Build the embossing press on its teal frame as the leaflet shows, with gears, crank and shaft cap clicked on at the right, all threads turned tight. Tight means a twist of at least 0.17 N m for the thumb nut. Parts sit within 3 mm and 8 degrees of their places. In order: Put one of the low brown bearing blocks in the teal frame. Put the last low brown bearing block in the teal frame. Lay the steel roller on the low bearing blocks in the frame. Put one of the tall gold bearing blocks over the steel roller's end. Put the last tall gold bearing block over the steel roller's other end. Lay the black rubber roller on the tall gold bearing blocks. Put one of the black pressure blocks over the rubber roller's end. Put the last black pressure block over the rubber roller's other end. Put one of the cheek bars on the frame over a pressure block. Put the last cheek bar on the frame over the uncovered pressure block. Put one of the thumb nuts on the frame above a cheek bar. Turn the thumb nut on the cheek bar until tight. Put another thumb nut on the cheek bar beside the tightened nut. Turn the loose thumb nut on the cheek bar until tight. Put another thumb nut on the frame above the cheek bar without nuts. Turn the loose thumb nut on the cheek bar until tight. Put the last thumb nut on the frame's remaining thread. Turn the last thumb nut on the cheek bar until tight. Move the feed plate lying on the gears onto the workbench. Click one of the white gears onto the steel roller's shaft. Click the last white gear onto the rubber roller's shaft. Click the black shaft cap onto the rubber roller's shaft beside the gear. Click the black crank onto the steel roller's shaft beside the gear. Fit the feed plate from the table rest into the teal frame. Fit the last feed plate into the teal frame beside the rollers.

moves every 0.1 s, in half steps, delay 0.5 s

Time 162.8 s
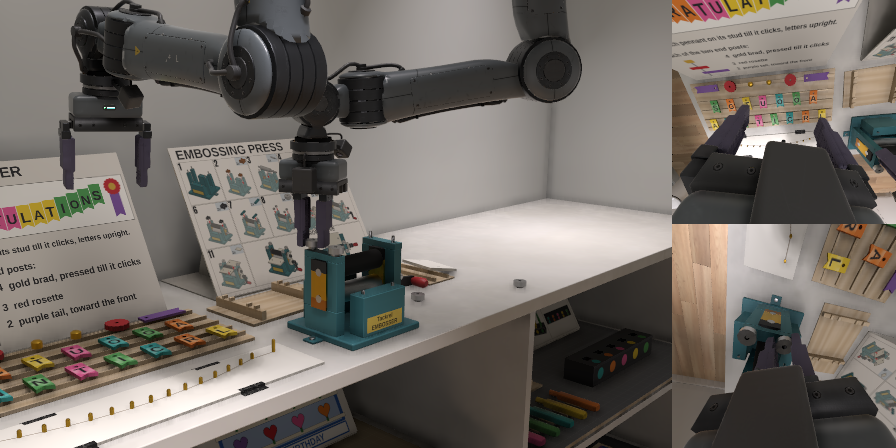C512 R491567542500600500414500551023e579499557 L415542531493599507588503548094e483500464

R498500500500610500500
R498500500500610500500e480502488
R498500500500608500500
R498500500500608500500
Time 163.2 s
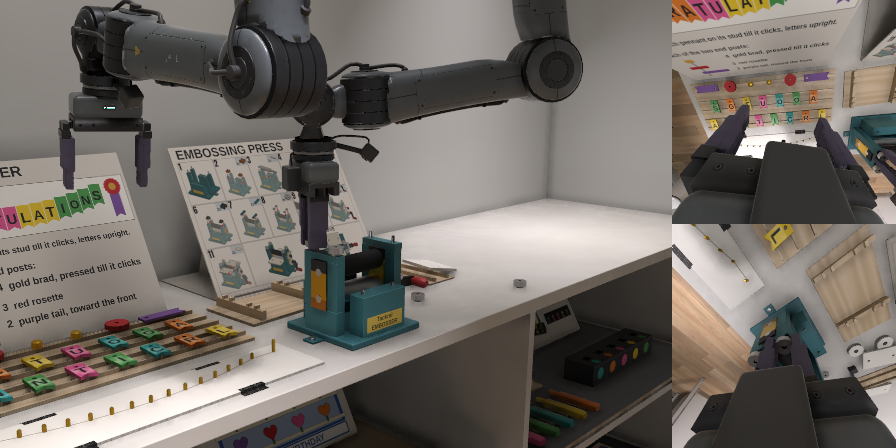C512 R491567542500600500481500598023e579499557 L415542531493599507588503548094e483500464

R498500500500610500500
R498500500502608500500
R500500500502608500500
R500500500500608500500e486500479
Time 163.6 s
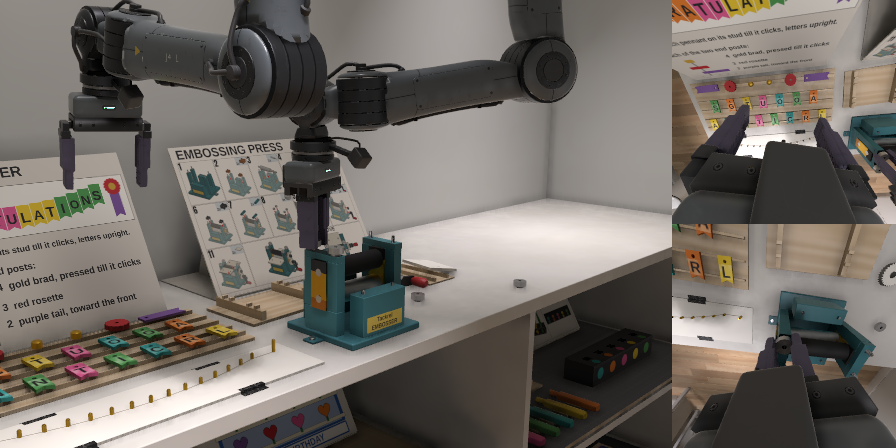C512 R491567542501600500552500585023e576500555 L415542531492599507588503548094e483500464

R500500500500610500500e494500487
R500500500500610500500e499500496
R500500500500608500500e500500498
R500500500502608500500e502500500
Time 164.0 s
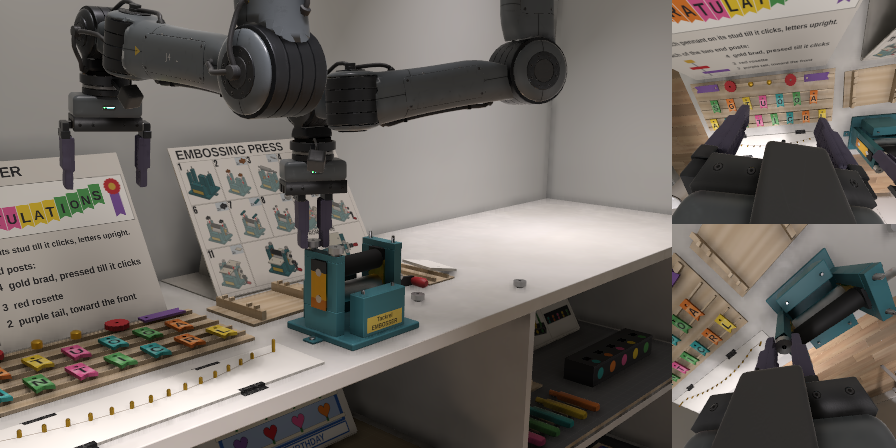C512 R491567542500600500600500508023e570500551 L415542531492599507588503548094e483500464

R500500500502608500500e502500502
R502500500500606500500e502502502
R502500500500590500500e501502504
R502500500502568500510
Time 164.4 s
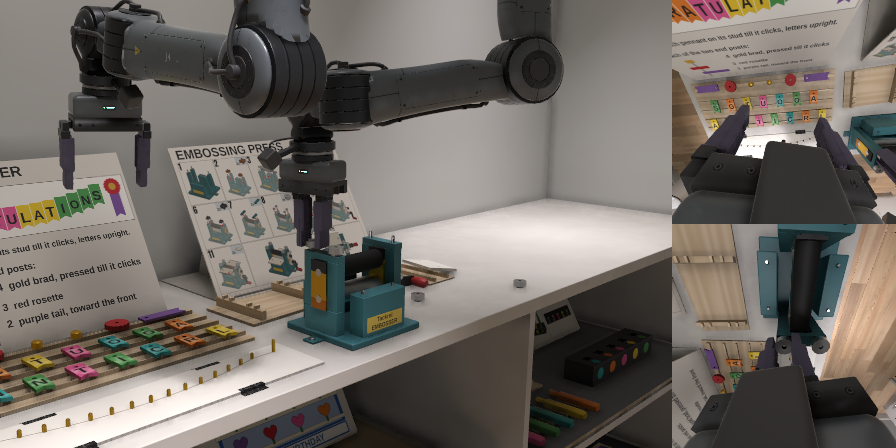C512 R491567542500600500572499431023e569500549 L415542531492599507588503548094e483500464

R500500500502538500509
R500500500500512500500
hold
R500500500500496500500
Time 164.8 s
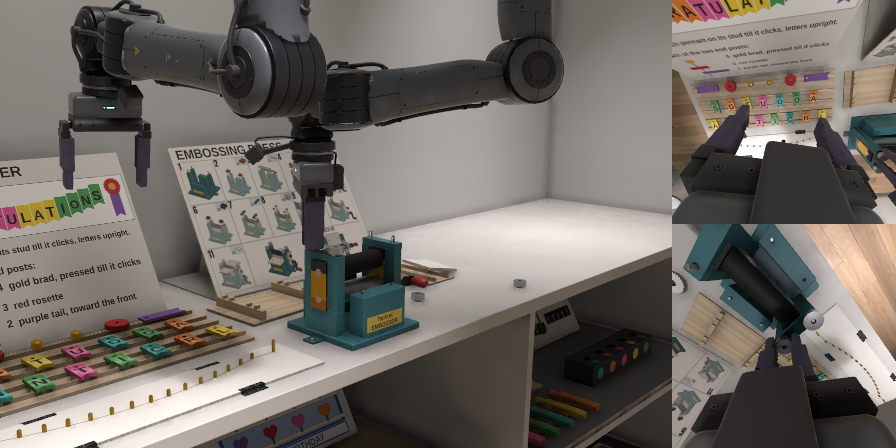C512 R491567542500600500503500400023e570500549 L415542531492599507588503548094e483500464

R500500500500472500500
R500500500500444500500
R500500502500418500500
R500500500500400500500
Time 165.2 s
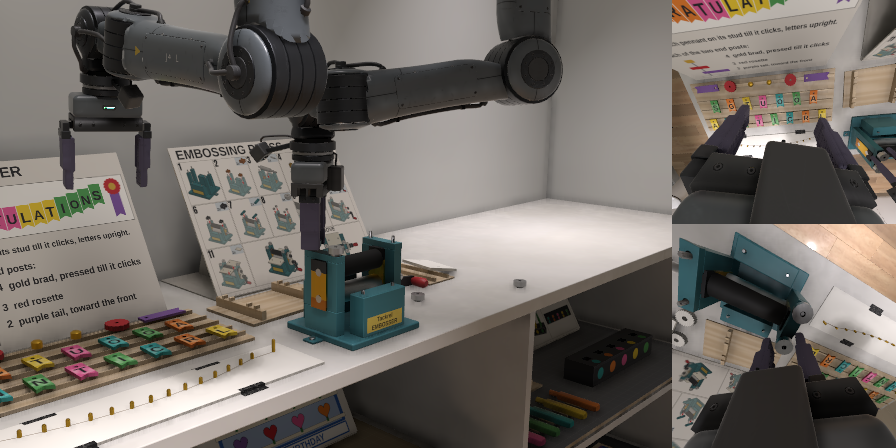C512 R491567542500600500486500401032e569500548 L415542531492599507588503548094e483500464

R500498500500392500500
R500500500500392500500
R500500500498392502500
R500500500498392500500
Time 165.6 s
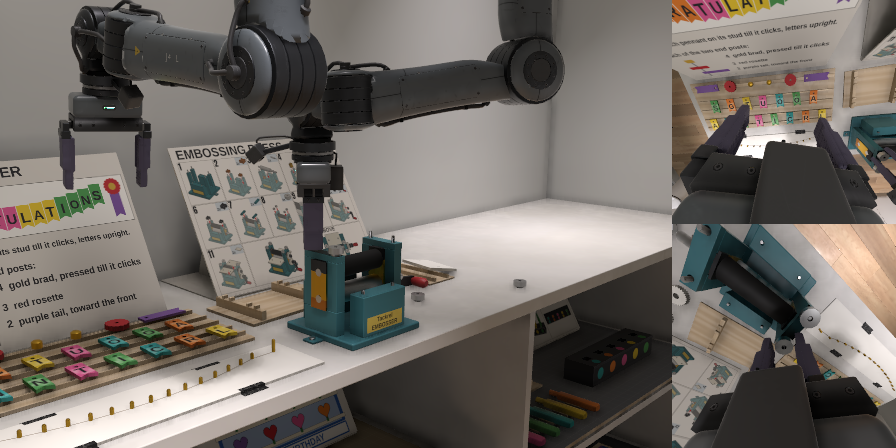C512 R491567542500600500525500403032e571500551 L415542531492599507588503548094e483500464

R500500498500392500500
R500500502500394500500
R502500500498394500500
R500500500498392500500
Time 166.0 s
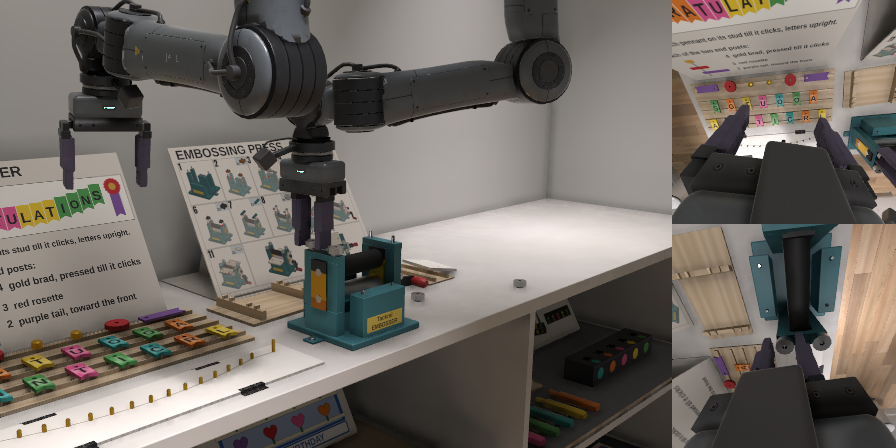C512 R491567542500600500589500454032e576500555 L415542531492599507588503548094e483500464

R500500500500392500500
R500500500500392500500
R500500500498392500500
R498500498498392500500
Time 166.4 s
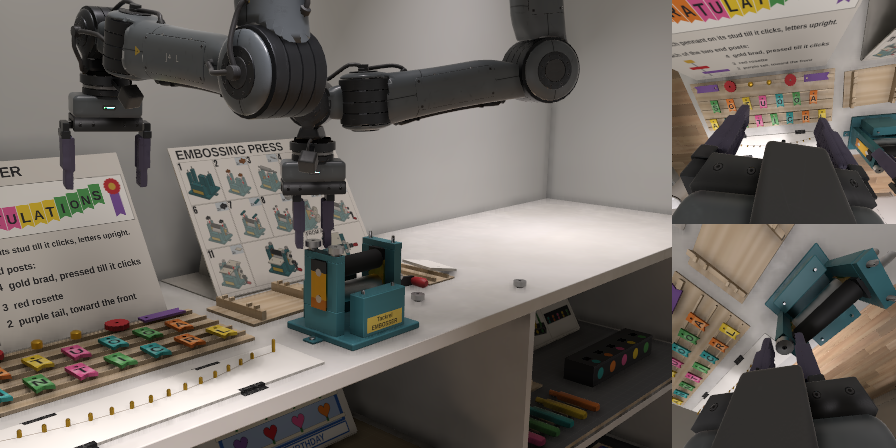C512 R491567542500600500593500535032e578499557 L415542531493599507588503548094e483500464

R500500498500392500500
R500500502500394500500
R500500502500394500500
R498498500500392500500e477502502
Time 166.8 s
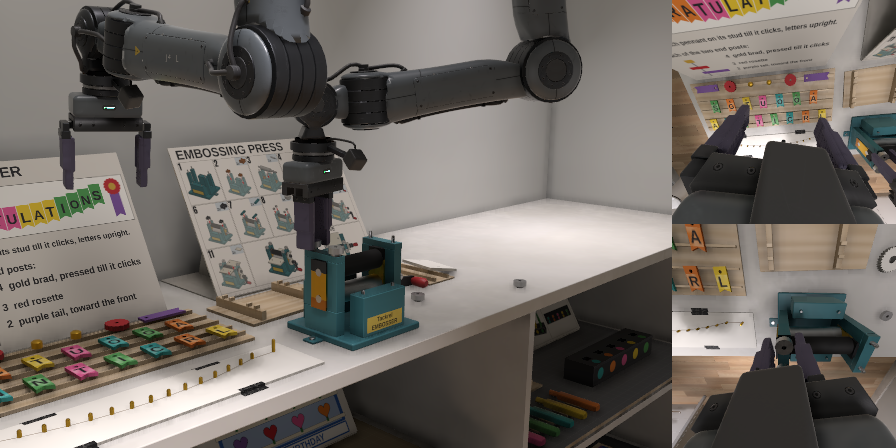C512 R491567542500600500536500593032e579499557 L415542531492599507588503548094e483500464

R500500500500392498500
R500500500500392498500
R500500498498392500500
R500500500498394500500
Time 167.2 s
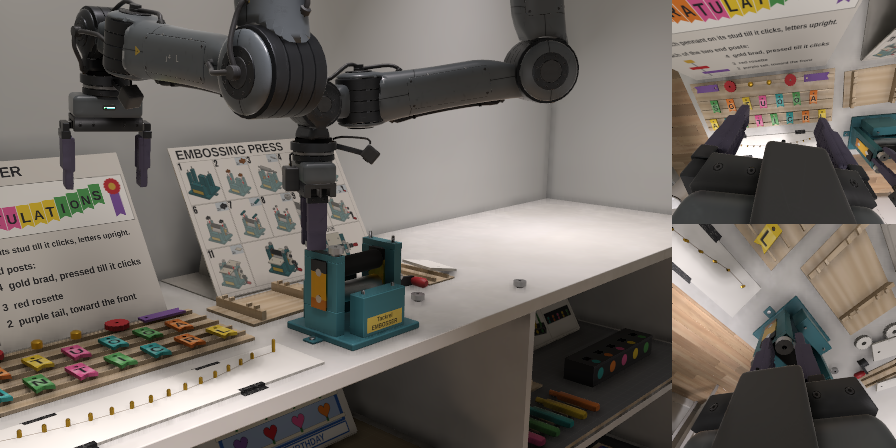C512 R491567542500600500454500589032e578500558 L415542531492599507588503548094e483500464

R500500500500394500500
R500500500500392498500e478500508
R500500500500392498500e490500500
R500500498500392500500e498500498
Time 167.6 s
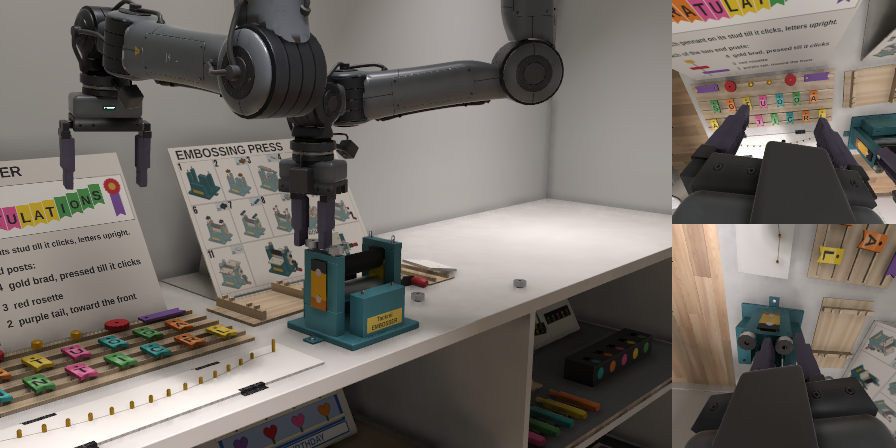C512 R491567542500600500403500525032e572500560 L415542531492599507588503548094e483500464

R500502500500392500500e500502500
R500500500500392500500e500500498
R500500500500392500500e500498500
R500500500500394500500e502498498
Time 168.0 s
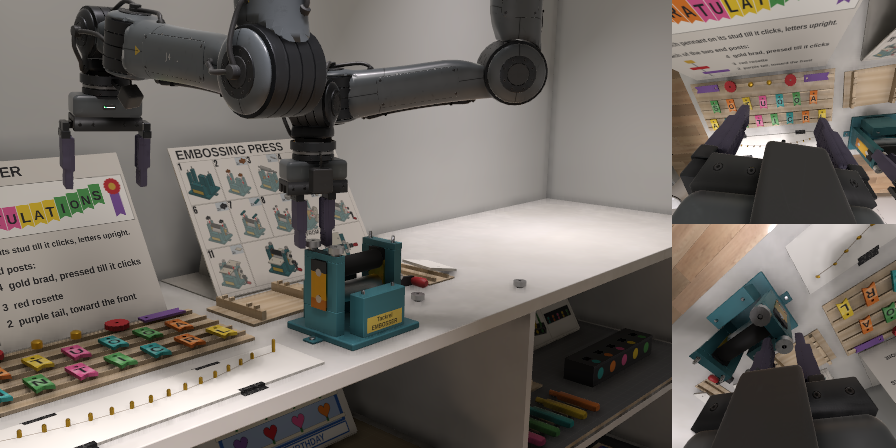C512 R491567542500600500411500454032e568500562 L415542531492599507588503548094e483500464

R500500500500410500500e498500500
R500500500500432500500e498500502
R500500502500462500500
hold
